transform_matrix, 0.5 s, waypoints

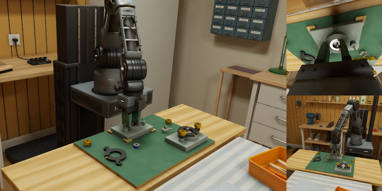R 408 -190 57, 0 0 -100, 1 100 0, 32. Base. Camera 1051 -854 482, -63 70 -33, 73 68 6
matrix: -1.000 0.015 -0.003 0.408 0.015 1.000 -0.004 -0.190 0.003 -0.004 -1.000 0.057; gripper: 0.032
base: 0.000 0.000 0.000

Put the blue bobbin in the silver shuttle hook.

matrix: -1.000 0.015 -0.003 0.410 0.015 1.000 -0.004 -0.192 0.003 -0.004 -1.000 0.084
